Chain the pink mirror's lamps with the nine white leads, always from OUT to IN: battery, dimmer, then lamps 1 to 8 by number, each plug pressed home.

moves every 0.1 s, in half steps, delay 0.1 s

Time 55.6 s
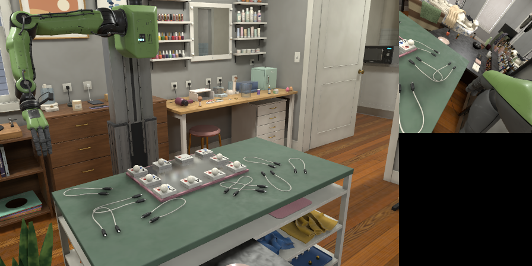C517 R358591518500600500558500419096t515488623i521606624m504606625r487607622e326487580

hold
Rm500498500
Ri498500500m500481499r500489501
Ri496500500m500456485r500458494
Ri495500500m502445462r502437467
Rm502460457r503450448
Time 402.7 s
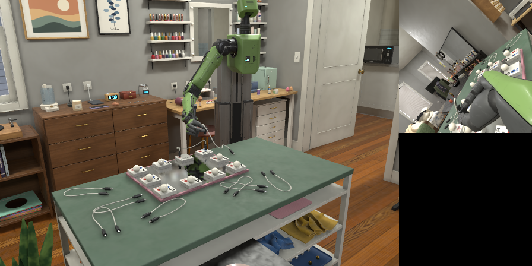C517 R501610619573513433433500426000t515537624i516558625m507545563r490543556e485583737

R475542505517512504500
R487524503510508502500
hold
hold
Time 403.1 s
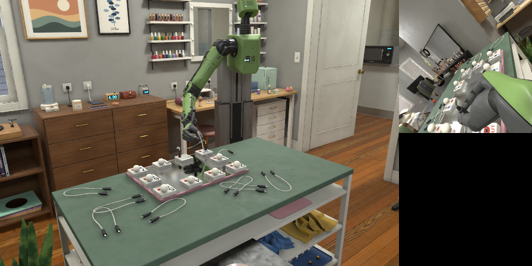C517 R496618620568522430427506432000t515537624i516558625m507545563r490543556e485583738

hold
hold
hold
R503498500
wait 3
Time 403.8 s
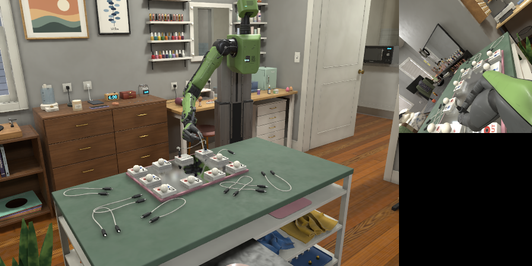C517 R496618619568522430427506432000t515537624i516558625m507545563r490543556e485583739

R501522504
R501542504501502502500
R501548504
R502536499500502500500
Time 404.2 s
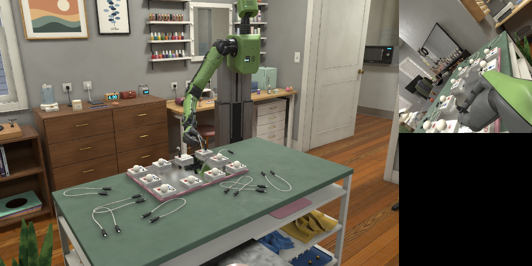C517 R496623620567523429427506432000t515537624i516558625m507545563r490543556e487584738

R501530502
R500520500500502500500
R500512500
hold
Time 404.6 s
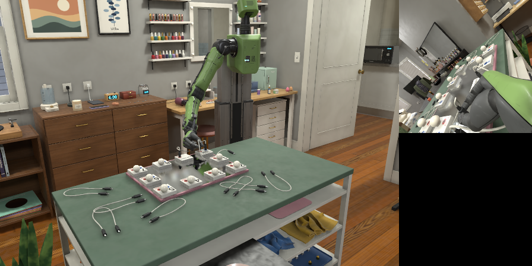C517 R496629620566523429426506433000t515537624i516558625m507545563r490543556e492586736

hold
hold
hold
hold
hold
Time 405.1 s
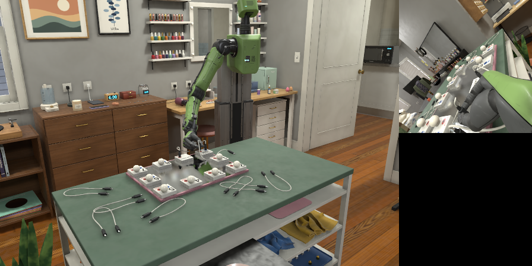C517 R496629620566523428426506433000t515537624i516558625m507545563r490543556e492586735

R498500501503502500500
R498500501504502499500t501513496i502488496
hold
R500502500
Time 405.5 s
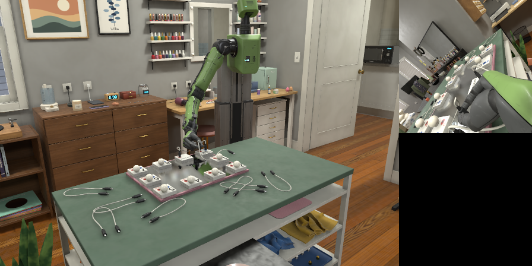C517 R496629620565524428425507434000t515537624i516559625m507545563r490543556e491586736

R500504500
R500506500
R500506500
R500506500
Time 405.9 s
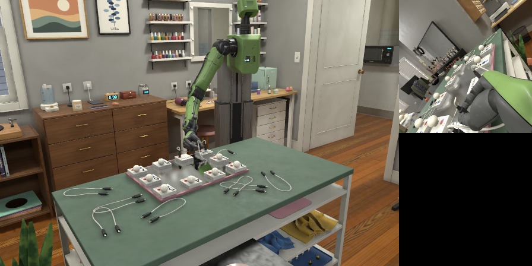C517 R496630620565524428425507434000t515537624i516559625m507545563r490543556e492586735

hold
hold
hold
R500506500t501515494i502484494
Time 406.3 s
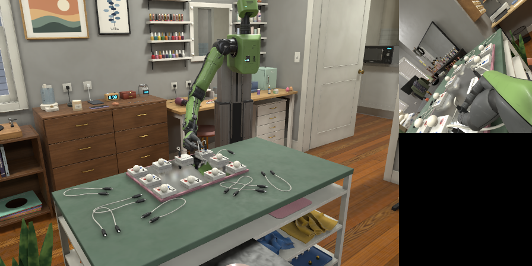C517 R496630620565524428425507434000t516537624i516559625m507545563r490543556e492586735

R502508499t502518493i503482493
R503510500502502499500
R501510502t501518493
Ri502481492
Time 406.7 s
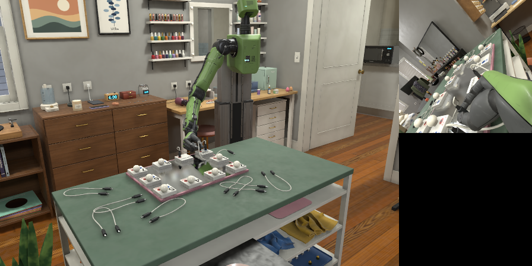C517 R496631620565523428425507435000t517538624i518559625m507545563r490543556e493586735

R500508500501500502500
hold
R500506500
hold
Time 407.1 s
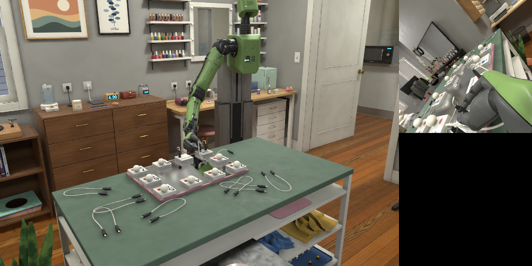C517 R496631620565524428425507435000t517537624i519558625m507545563r490543556e493587734

Rt501521491i501478490
R500508503t501526488i502474487
R500510503t502527488i502473487
R500512503
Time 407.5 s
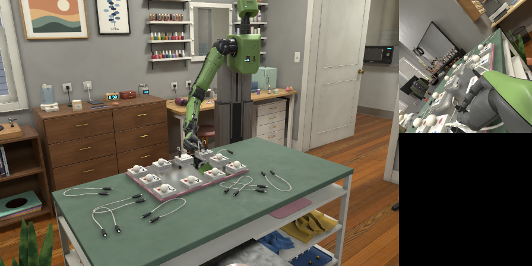C517 R496631620565524428425507434000t517538624i518558625m507545563r490543556e493587734

R500514503
hold
hold
hold
